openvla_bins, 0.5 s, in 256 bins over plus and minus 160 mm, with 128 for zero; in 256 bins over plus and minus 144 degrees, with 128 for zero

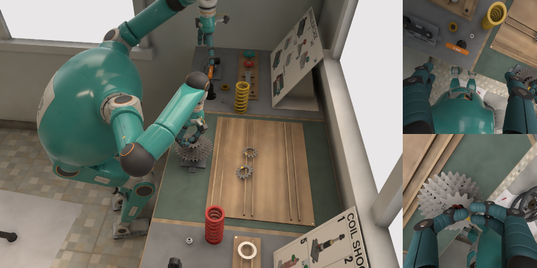R -49 33 1208, -16 80 58, -80 24 -55, 1, tips 0 -11 129, 12 8 129, -12 8 129. L 21 -314 1337, 0 72 70, 22 68 -70, 126, tips 0 75 145, 12 -74 147, -12 -74 147. Base. Camera 958, 0 -72 -70

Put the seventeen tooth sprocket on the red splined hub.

128 128 130 129 130 128 1 128 130 128 128 127 128 128 126 128 128 128 128 128 128 128 255 128 128 128 128 128 128 128 128 128 128 128 128
